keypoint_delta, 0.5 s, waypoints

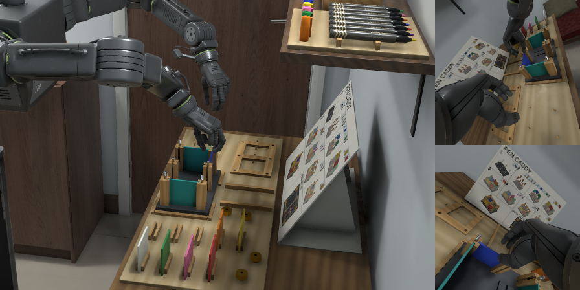R 9 741 1490, 9 99 5, 97 -8 -22, 18, tips 12 24 104, 20 54 106, 5 54 105, -8 34 56, -18 33 50. L 11 707 1692, 0 100 0, -52 0 85, 32, tips 13 -17 104, 20 -61 105, 5 -62 106, -9 -34 55, -18 -32 50. Base. Camera 868, 2 44 90, 100 -4 0

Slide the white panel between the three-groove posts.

R427483311482499492492503494t500500500i500500500m500500500r500501500l500500500 L500500499500500500500500500t500500500i500501500m500500500r500500499l500500500 B500500500
